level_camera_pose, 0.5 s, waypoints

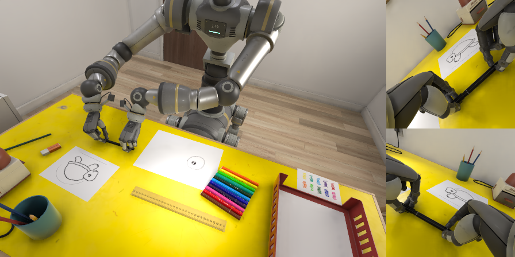R -301 578 538, 40 91 -9, -26 2 -96, 0, tips 13 30 104, 13 47 105, 5 38 53, -8 35 47, -18 35 42. L -198 577 504, 0 100 -1, 32 1 95, 6, tips 14 -27 105, 20 -47 106, 5 -46 105, -8 -36 47, -18 -35 43. Camera 1330, 6 67 74, 100 -9 0
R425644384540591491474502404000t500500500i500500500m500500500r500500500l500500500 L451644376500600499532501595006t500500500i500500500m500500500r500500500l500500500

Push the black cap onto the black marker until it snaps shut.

R425647385540591492474503404000t502521491i504479490m500500501r500499501l500499501 L451647376500600500532500595000t502477491i498512495m499509495r499500501l500500501
